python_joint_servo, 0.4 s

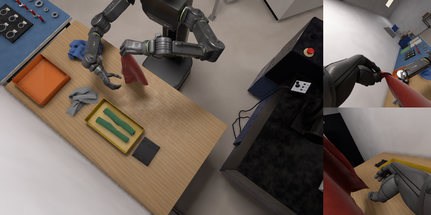R joints 73 19 -58 59 -64 61 -169, 610 34 1006, -49 71 -50, 82 57 0, 38, tips 12 14 104, 18 65 105, 3 65 105, -10 65 102, -23 67 92. L joints 119 46 -84 85 135 -49 -23, 540 82 1281, 24 -52 -82, -35 74 -58, 0, tips 14 -44 101, 19 -50 107, 4 -37 101, -11 -39 102, -23 -40 92. Torso joints 649. Base. Camera 877 506 2095, -24 -16 -96, -55 84 0
right.servo_j([1.274, 0.325, -1.020, 1.027, -1.113, 1.073, -2.948])
right.gripper.move(0.038)
right.move_thumb(0.012, 0.014, 0.104)
right.move_index(0.018, 0.065, 0.105)
right.move_middle(0.003, 0.065, 0.105)
right.move_ring(-0.010, 0.065, 0.102)
right.move_little(-0.023, 0.067, 0.092)
left.servo_j([2.084, 0.803, -1.470, 1.487, 2.356, -0.860, -0.406])
left.gripper.move(0.000)
left.move_thumb(0.014, -0.044, 0.101)
left.move_index(0.019, -0.050, 0.107)
left.move_middle(0.004, -0.037, 0.101)
left.move_ring(-0.011, -0.039, 0.102)
left.move_little(-0.023, -0.040, 0.092)
torso.move(0.649)
base.move(0.000, 0.000, 0.000)

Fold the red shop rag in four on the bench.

right.servo_j([1.249, 0.324, -1.059, 1.166, -1.167, 0.972, -2.838])
right.move_index(0.018, 0.064, 0.106)
right.move_ring(-0.010, 0.066, 0.102)
left.move_thumb(0.018, -0.070, 0.083)
left.move_index(0.016, -0.023, 0.094)
left.move_middle(0.004, -0.035, 0.100)
